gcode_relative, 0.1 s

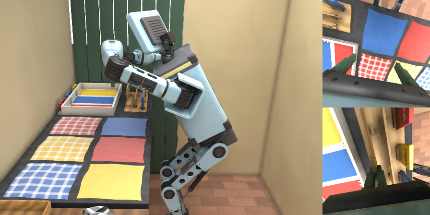R 382 -414 926, 0 0 -100, -100 0 0, 7. L 431 -30 1066, 0 0 -100, 0 100 0, 110. Base. Camera 201 1653 1569, -2 -93 -36, -100 1 3

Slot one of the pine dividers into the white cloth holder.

T1 G91 G1 X5.4 Y-1.5 Z9.0 A-0.2 B0.0 C-1.0 S0.0
